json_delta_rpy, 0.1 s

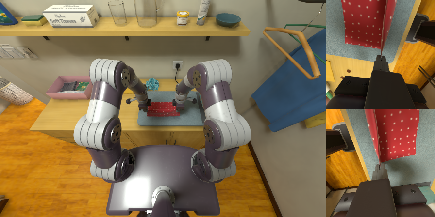R 425 -107 1006, 0 -1 -100, 100 1 0, 2. L 422 127 1007, 0 0 -100, -100 -1 0, 2. Base. Head 0 57. Camera 12 0 1673, 54 0 -84, 0 -100 0

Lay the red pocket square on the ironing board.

{"right": {"position": {"x": 11.0, "y": 0.1, "z": -0.3}, "grip": 0.01}, "left": {"position": {"x": 11.3, "y": 0.0, "z": -0.4}, "grip": 0.01}}
